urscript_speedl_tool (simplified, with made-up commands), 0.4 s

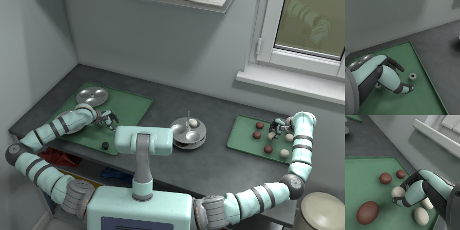R 445 1110 1058, -29 95 -4, -14 0 99, 17, tips 13 18 104, 13 58 105, 6 37 56. L -265 1101 1108, 47 88 -6, -12 0 -99, 27, tips 13 -12 104, 13 -66 105, 6 -37 62. Base. Camera 1155, 0 68 73, 100 0 0

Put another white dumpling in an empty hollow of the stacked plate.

right: speedl(in_tool([0.183, 0.013, -0.033, -0.04, -0.01, 0.17]), a=5)
right: rq_move(251)
right: set_thumb([0.000, 0.000, 0.000])
right: set_index([0.000, -0.003, -0.001])
right: set_middle([0.000, 0.001, -0.008])
left: speedl(in_tool([0.001, 0.000, 0.000, 0.00, 0.00, 0.00]), a=5)
left: rq_move(170)
left: set_thumb([0.000, 0.000, 0.000])
left: set_index([0.000, 0.000, 0.000])
left: set_middle([0.000, 0.000, 0.000])
set_base([0.000, 0.000, 0.000])
